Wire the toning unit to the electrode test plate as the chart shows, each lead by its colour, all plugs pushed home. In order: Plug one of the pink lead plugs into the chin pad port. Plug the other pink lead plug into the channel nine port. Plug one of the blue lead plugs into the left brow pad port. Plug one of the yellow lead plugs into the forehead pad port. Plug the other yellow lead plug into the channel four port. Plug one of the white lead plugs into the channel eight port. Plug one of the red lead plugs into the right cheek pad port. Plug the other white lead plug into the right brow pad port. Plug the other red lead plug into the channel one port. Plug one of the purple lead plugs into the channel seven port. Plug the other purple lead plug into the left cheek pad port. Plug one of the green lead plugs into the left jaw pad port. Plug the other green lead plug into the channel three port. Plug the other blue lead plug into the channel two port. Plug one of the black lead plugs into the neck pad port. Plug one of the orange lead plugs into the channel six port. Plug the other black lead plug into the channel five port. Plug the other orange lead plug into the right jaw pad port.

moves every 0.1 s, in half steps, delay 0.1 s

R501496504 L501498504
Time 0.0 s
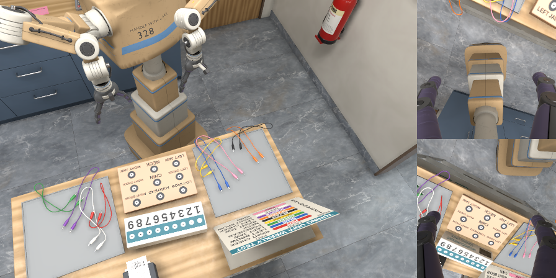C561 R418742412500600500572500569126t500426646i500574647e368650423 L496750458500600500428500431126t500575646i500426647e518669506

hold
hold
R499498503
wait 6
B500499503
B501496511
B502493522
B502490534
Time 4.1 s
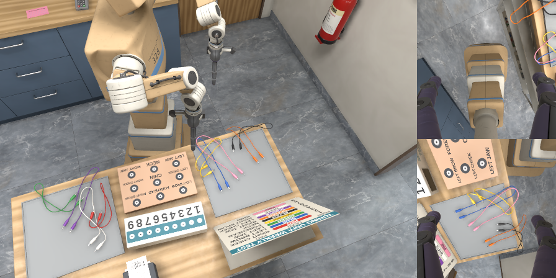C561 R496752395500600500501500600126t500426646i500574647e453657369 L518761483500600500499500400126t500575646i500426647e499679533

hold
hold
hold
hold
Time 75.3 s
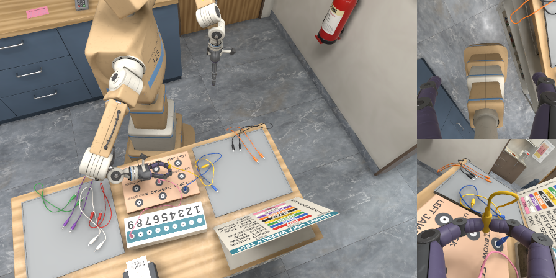C561 R471799373593527524534456417005t500489629i500510630e414729351 L517761483500600500499500400126t500575646i500426647e499680533

R464518408555532506500e422526545
R471528425544526504500e432542553
R481540455528518503500e453552551
R492542481516512502500e475552541
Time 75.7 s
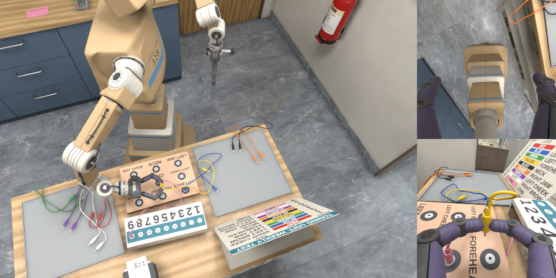C561 R464803354596523514516493402005t500489629i500510630e399734360 L517761483500600500499500400126t500575646i500426647e499680533

R499524498
hold
Rt500512492i500481488
Rt500508495i500486492
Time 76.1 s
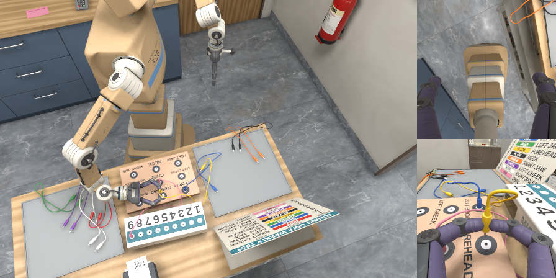C561 R463809352597523511511500401005t500489629i500510630e395740366 L518761483500600500499500400126t500575646i500426647e499680533

R498498501t500506497i500490495
R500506500497500495500
R501516502494500492500
R503520501494500492500
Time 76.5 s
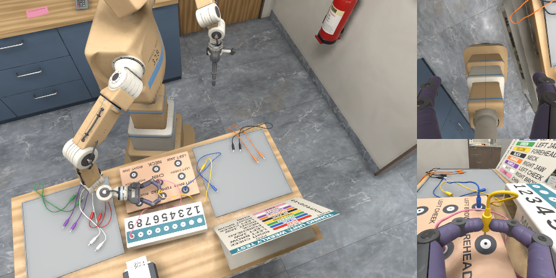C561 R463810351597522510511499401006t500488630i500510630e395742367 L518761483500600500499500400126t500575646i500426647e499680533

R500518500494500492500e501546538
R499514503e500532529
R499506503e501514512
R498504501e501508504
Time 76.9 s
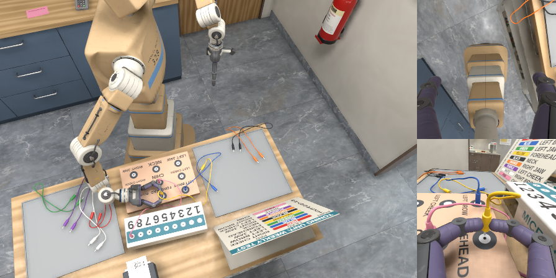C561 R463814351598517510511495401006t500488630i500510630e395752374 L518761483500600500499500400126t500575646i500426647e499680533

R498504501e499508506
R498506501e500508507
R499506503e502508506
R499504503e502508503
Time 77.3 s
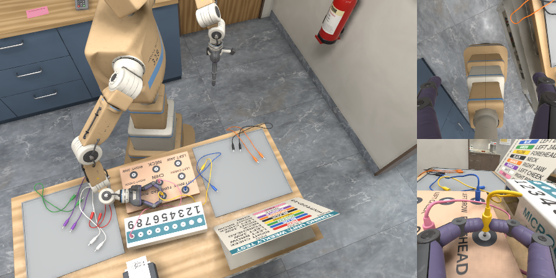C561 R463816351598517510511495401006t500488630i500510630e395753375 L517761483500600500499500400126t500575646i500426647e499680533

Rt500508495i500487493
Rt500509494i500485491
Rt500511493i500483489
R499500503t500513492i500480487
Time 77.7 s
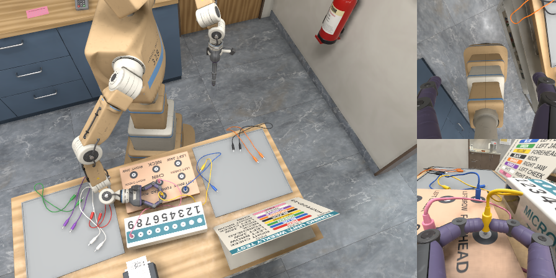C561 R463816351598517510511495401005t500489630i500510630e395753376 L517761483500600500499500400126t500575646i500426647e499680532

R498508501t500514491i500479485
R498518501
R499518503
R497518502e506516513
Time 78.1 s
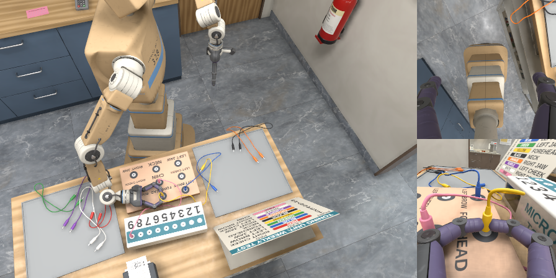C561 R463818351598517510511494401005t500489630i500510630e397755377 L517761483500600500499500400126t500575646i500426647e499680532

Re501508509
R497508502
R497502502
R497496502
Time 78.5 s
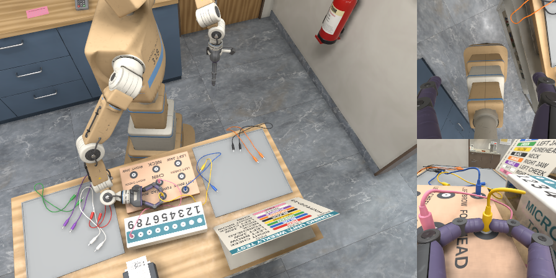C561 R463819351598517510511494401005t500489629i500510630e397756378 L517761483500600500499500400126t500575646i500426647e499680532

R497494502
hold
hold
hold
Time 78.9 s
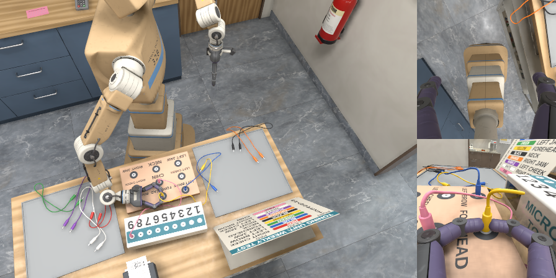C561 R463819351598517510511495401005t500489630i500510630e396755377 L518761483500600500499500400126t500575646i500426647e499680532

Rt500509494i500485491
Rt500503498i500494497
R499498503t500499500i500501500e496500501
R499498503t500497500i500503500
Rt500495500i500505500
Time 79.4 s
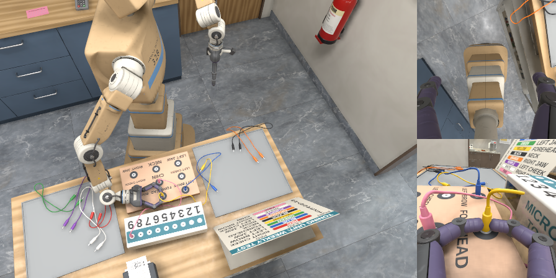C561 R463819351598517510511495401007t500488630i500511630e395755377 L517761483500600500499500400126t500575646i500426647e499680533

Rt500493501i500506500
Rt500496500
Ri500502500
hold
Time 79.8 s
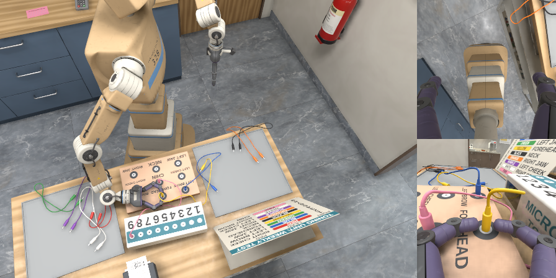C561 R463819351598517510511495401019t500482630i500517630e395755377 L518761483500600500499500400126t500575646i500426647e499680533

hold
hold
R496474501
R491448501
R488428503502500499500
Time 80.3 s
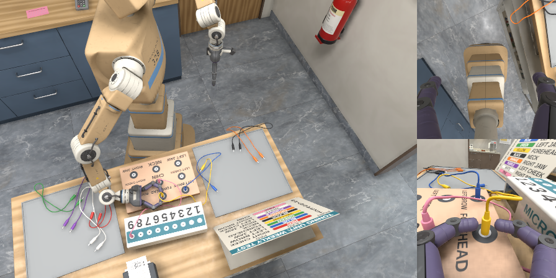C561 R463815351598517510511495401020t500481630i500518630e394752376 L518761483500600500499500400126t500575646i500426647e499680533

R485420510
R478440542502500499500e488442472
R468464575503500498500e513468472
R465480584505500497500e514492485
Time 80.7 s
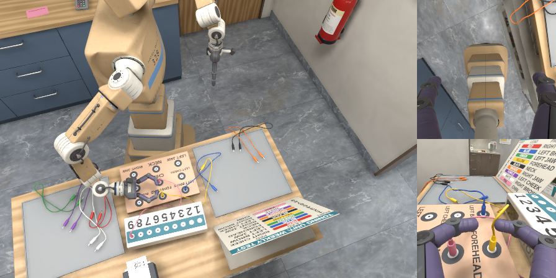C561 R459803357598518509510496401020t500481630i500518631e389737369 L517761483500600500499500400126t500575646i500426647e499680533

R468488577505500497500e503502501
R475494563503498498500e493506507
R480496550e491506508
R487498531502498499500e494506506
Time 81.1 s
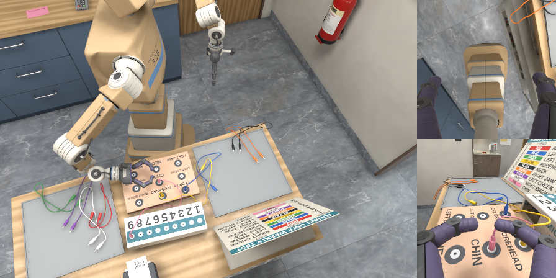C561 R453801372598517510510499400020t500481630i500518631e390735367 L517761483500600500499500400126t500575646i500426647e499680533

hold
hold
hold
hold
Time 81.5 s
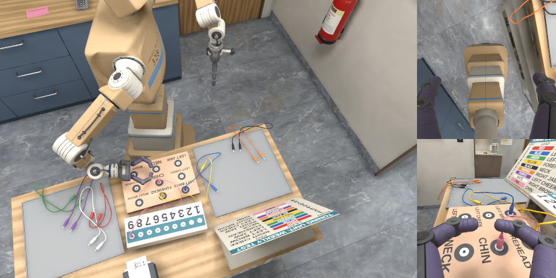C561 R452801374598517510510500401020t500481630i500518631e389735368 L518761483500600500499500400126t500575646i500426647e499680532

hold
B504503494
B511509482
B519516468
B527522455
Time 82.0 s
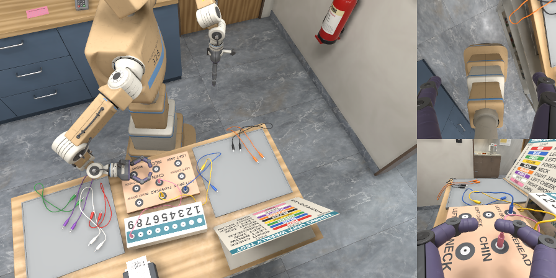C561 R451801375598517508508500400020t500481630i500518631e388735371 L519761482500600500496500400126t500575646i500426647e502680533

B535528443
B539531436
B542533430
B544534428
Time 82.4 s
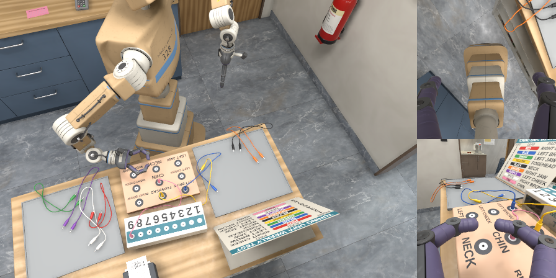C561 R447801385598517492492500400020t500481630i500518631e384735390 L532761479500600500480500402126t500575646i500426647e523680532

B544534428
B542533431
B538530438
B532525448
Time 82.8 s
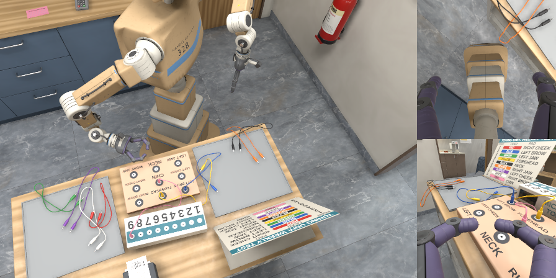C561 R444801397594517471470500404020t500481630i500518631e384735416 L547761471500600500459500409126t500575646i500426647e549680524

R497498502 B524520460
B516514473
B508506488
hold
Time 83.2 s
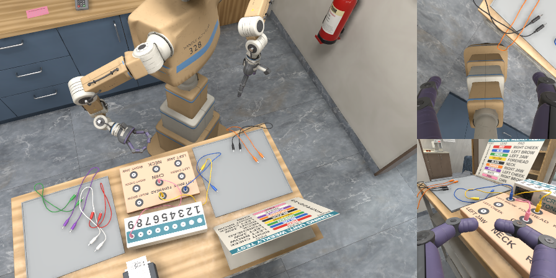C561 R444801404590517459459500409020t500481630i500518631e386735431 L556761465500600500448500414126t500575646i500426647e564680517

hold
hold
hold
hold
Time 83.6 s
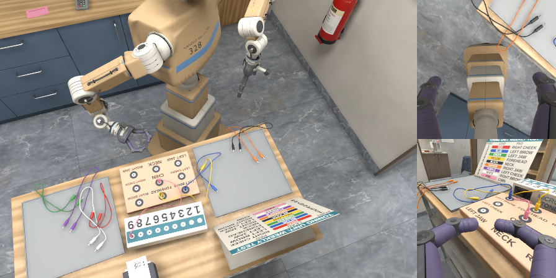C561 R444801404590517459458500409020t500481630i500518631e387735432 L555761464500600500448500415126t500575646i500426647e565680517

hold
hold
hold
R502498503
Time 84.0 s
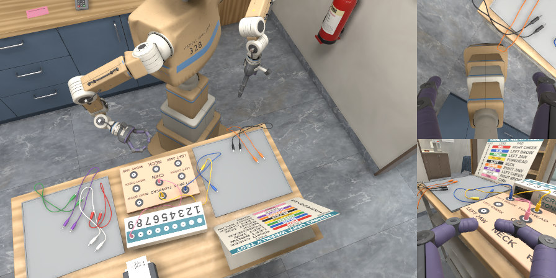C561 R444801405590517459458500409020t500481630i500518631e387735431 L556761465500600500448500415126t500575646i500426647e565680517

R511500502501500497500
R527502501504498495500
R542506501506496491500
R555508499508494487500
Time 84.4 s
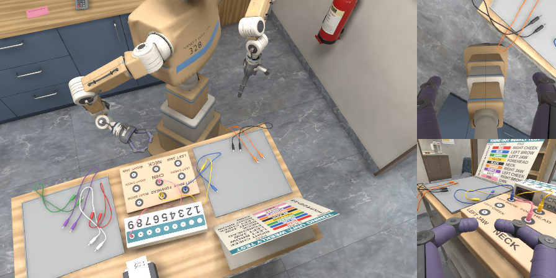C561 R447802404590516459459502409020t500481630i500518631e387736431 L556761465500600500448500415126t500575646i500426647e565680517

R569508499510490486500
R585506501512488485500e530530465
R599502500513486484500e535536462
R613496503514482481500e541534460
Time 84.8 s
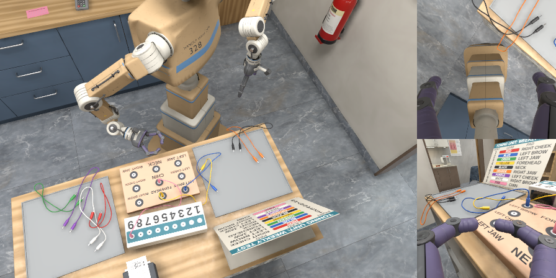C561 R462804404594508466465512407020t500481630i500518631e392743427 L556761465500600500448500415126t500575646i500426647e565680517

R620486506514478481500e545532455
R625476510512476482500e548528453
R629464516511472481500e555524449
R630454521509468482500e560518445
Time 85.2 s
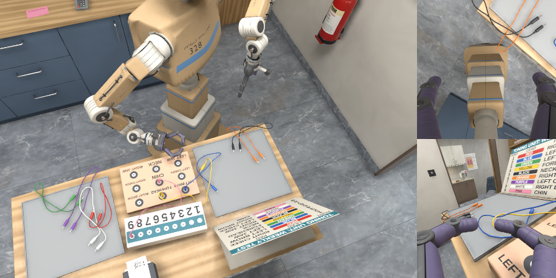C561 R489801405598496480482526405020t500481630i500518631e401751418 L556761464500600500448500415126t500575646i500426647e565680517

R625444524507466486500e560508442
R622434531503462486500e563500440
R612426537499460488500e563492440
R599422539496460491500e562482441
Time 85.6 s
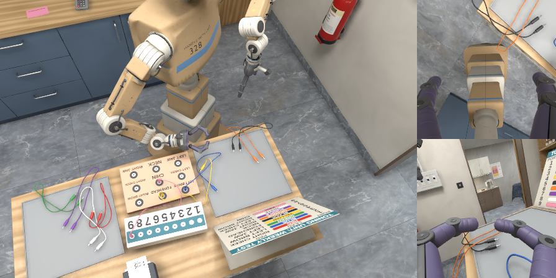C561 R517790410599483504509531405020t500481630i500518631e415754407 L556761464500600500448500415126t500575646i500426647e565680517

R587420543491462494500e558474444
R575418546488462496500e555466446
R557422546486462497500e551460451
R544426543483464500500e545456455
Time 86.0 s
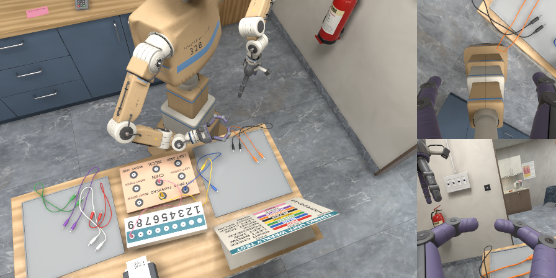C561 R536773419593479531536525410020t500481630i500518631e427750395 L556761464500600500448500415126t500575646i500426647e565680517

R534432542479468502500e538452460
R523442538479472502500e532454466
R515446533478476503500e527454472
R507454529478478503500e520454477
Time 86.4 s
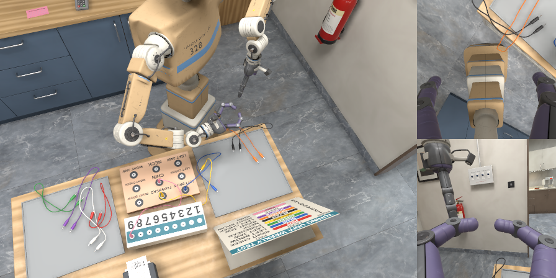C561 R544759428582485554556514419020t500481630i500518631e436740387 L556761464500600500448500415126t500575646i500426647e565680517

R501460523479480505500e518456480
R498466518481484503500e513460484
R497474517481488503500e508466487
R495476513483490504500e506470491
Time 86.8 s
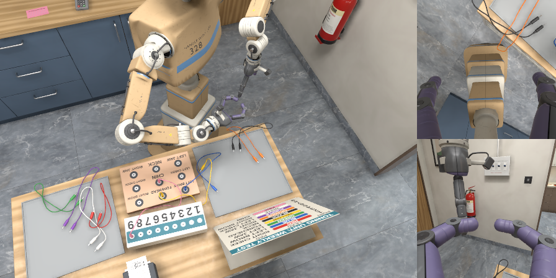C561 R545751433574496567567503426020t500481630i500518631e439731382 L556761464500600500448500415126t500575646i500426647e565680517

R493480512487492502500e503476493
R494486509489494502500e504482495
R496490505492496503500e502486496
R498492504494496502500
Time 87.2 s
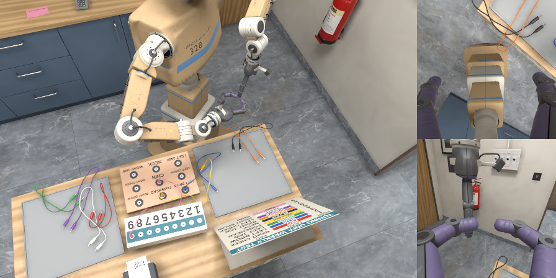C561 R544748435570505571571497430020t500481630i500518631e439725381 L556761464500600500448500415126t500575646i500426647e565680517

hold
hold
hold
hold
R500508510498500504500
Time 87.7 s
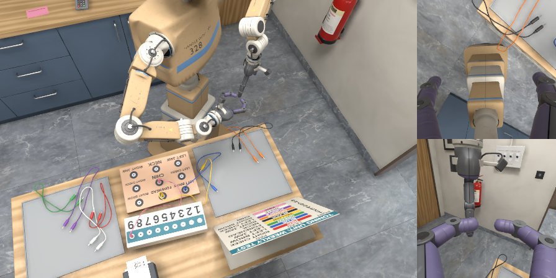C561 R544747435569507572572496431020t500481630i500518631e439724380 L556761464500600500448500415126t500575646i500426647e565680517

R502536521493496514500
R501574533484492530500e540498495
R494612541474488544500e558490492 L501498504
R476642536458484555500e572482492
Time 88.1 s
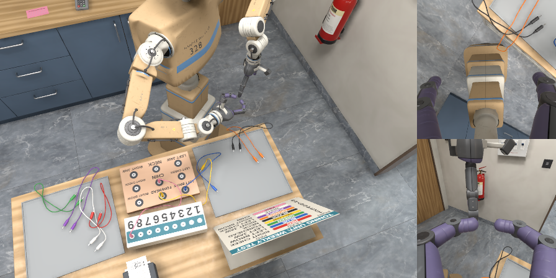C561 R544756439565518573575501433020t500481630i500518631e443724380 L556761464500600500448500415126t500575646i500426647e565680517

R449658510441480559500e579470495
R423658468423478562500e587454499
R402642412409476562500e593440505
R398598356402476554500e586428509
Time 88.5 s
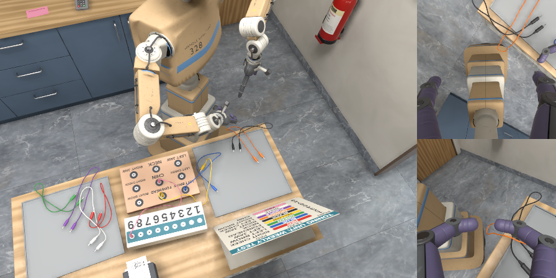C561 R533792440537570562581509442020t500481630i500518631e460718379 L556761464500600500448500415126t500575646i500426647e565680517

R405548320400476548500e577424518
R423500318409480540500e569428523
R445470347426484530500e555442523
R467464397449490520500e540462519
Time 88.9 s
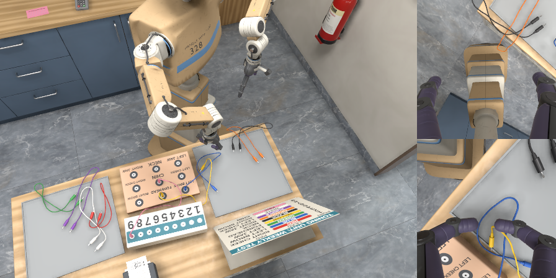C561 R512806403500600504588502452020t500481630i500518631e474703381 L556761464500600500448500415126t500575646i500426647e565680517

R485476450473496511500
R495490486
R499496503497500502500
R499498506
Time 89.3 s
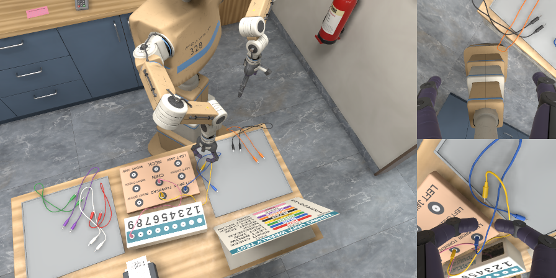C561 R507801387491598481590500456020t500481630i500518631e477698383 L556761464500600500448500415126t500575646i500426647e565680517

hold
R499490506497500502500t500499500i500502500
R498476508487500506500
R500488510480500509500t500499500
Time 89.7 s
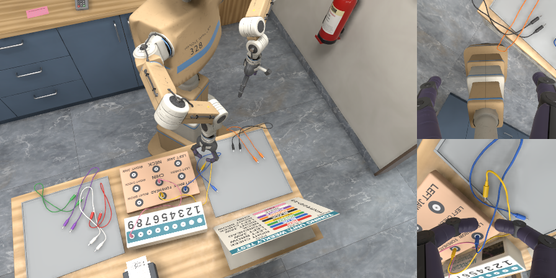C561 R507801388490597479590500456020t500481630i500518631e479698384 L556761464500600500448500415126t500575646i500426647e565680517

R501522512476500511500
R500544510478502510500
R497544507486502507500
R498528504494500502500
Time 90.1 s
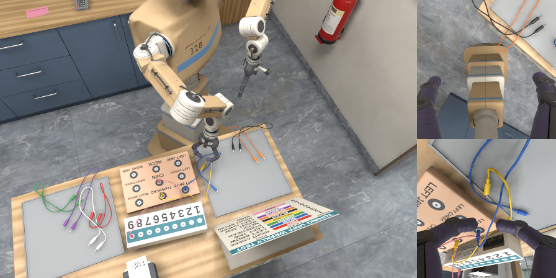C561 R507804389482592464590500456023t500480630i500520631e492702390 L556761465500600500448500415126t500575646i500426647e565680517

R497510502
hold
hold
hold
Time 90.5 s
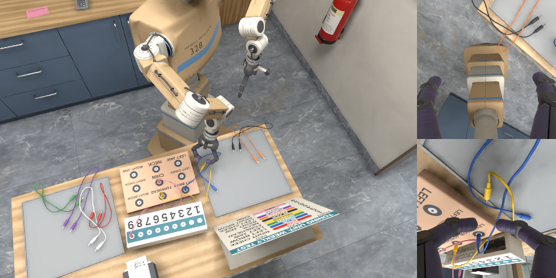C561 R507808389481591462590500456023t500480630i500520631e495706392 L556761464500600500448500415126t500575646i500426647e565680517

R502518499500502500500
R504542495500506500500
R503552493500508500500e501554502
R501550494500508500500
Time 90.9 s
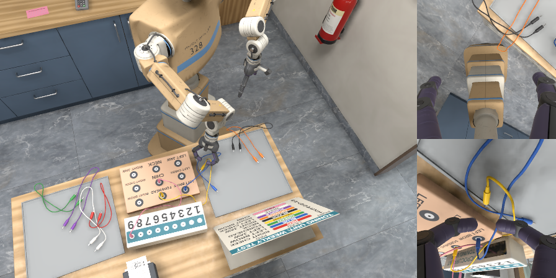C561 R507813388480591462589500454023t500480630i500520631e496709392 L556761465500600500448500415126t500575646i500426647e565680517

R499546498
R501538502e494542502
R499528503
R497518502t500505500i500495500
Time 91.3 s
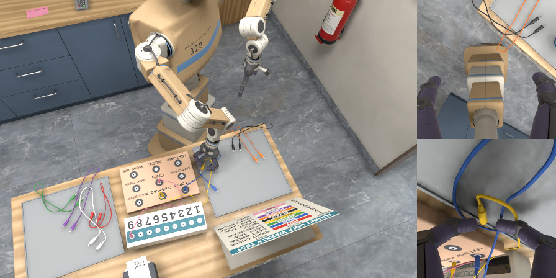C561 R508824387479591463587501451023t500480630i500520631e495720393 L556761464500600500448500415126t500575646i500426647e565680517

R499508503
Rt500505500
Ri500502501
Rt500503500
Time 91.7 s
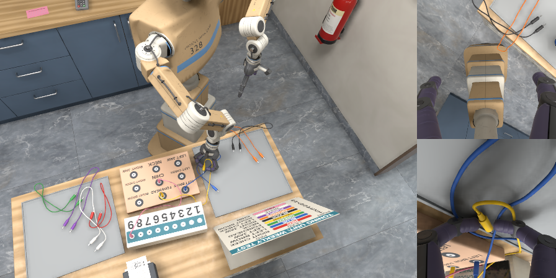C561 R508826387479590463587500451016t500484630i500516630e495722393 L556761465500600500448500415126t500575646i500426647e565680517

Rt500503500
Rt500504500
Rt500504500
Rt500504500
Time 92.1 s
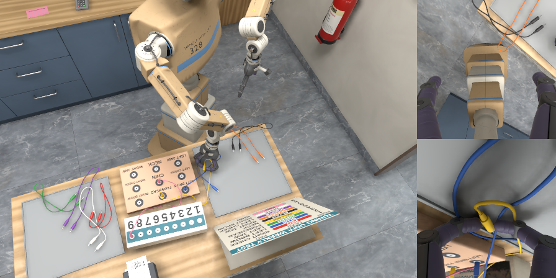C561 R508826387479591463587500451015t500486630i500517629e495722393 L556761465500600500448500415126t500575646i500426647e565680517

Rt500504500
hold
Rt500503497i500494498
Rt500508494i500485493
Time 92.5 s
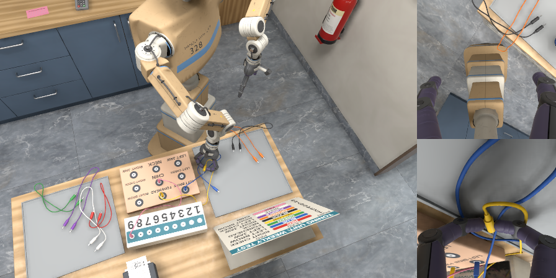C561 R508826387479591463587500451011t500490630i500517629e495722393 L556761465500600500448500415126t500575646i500426647e565680517

Rt500511492i500479489
Ri500481490
Rt500511493
Ri500480489
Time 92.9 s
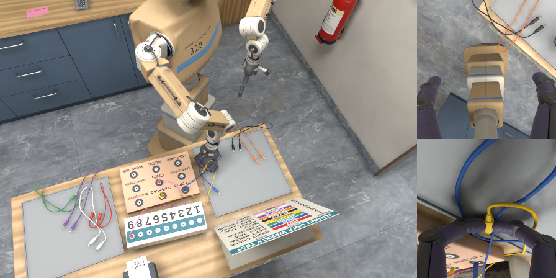C561 R508826387479591463587500451007t500492629i500515628e495722393 L556761464500600500448500415126t500575646i500426647e565680517

Rt500512492
hold
hold
R495492503
R495482503
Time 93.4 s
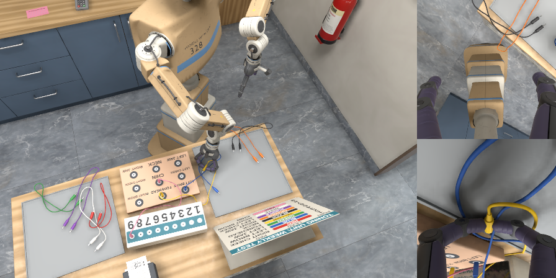C561 R508826387479591463587500451007t500492629i500515629e495722393 L556761464500600500448500415126t500575646i500426647e565680517

R497474502
R499468503t500513491i500479487
R501468504
R499470503
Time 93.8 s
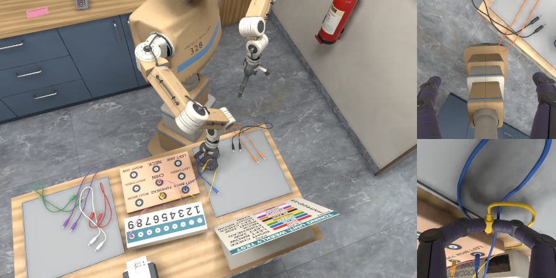C561 R507821387479591463587500451006t500492629i500514629e494719392 L556761464500600500448500415126t500575646i500426647e565680517

R499474503
R498478504
R499484503
R499488503
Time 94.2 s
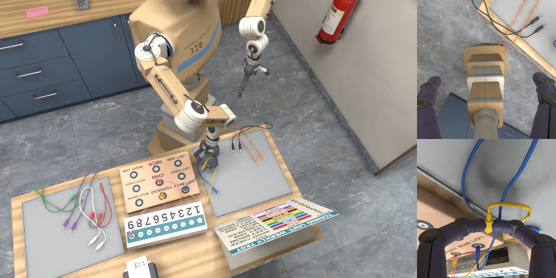C561 R508817387479591463587500451006t500492629i500514630e493716391 L556761464500600500448500415126t500575646i500426647e565680517

hold
R498494504
hold
hold
R499470503502496503500
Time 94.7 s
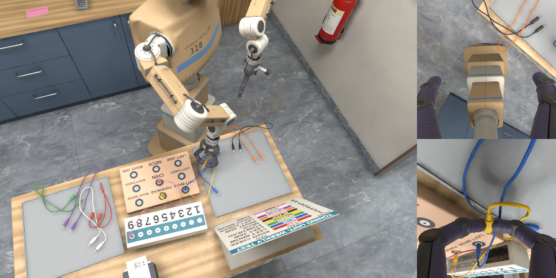C561 R507816387479591463587500451006t500492629i500514630e493715391 L556761464500600500448500415126t500575646i500426647e565680517

R501440504504486509500e502454499
R501424504511464524500e514428510
R501416502520440537500e517424518
R497416492525430544500e511422519
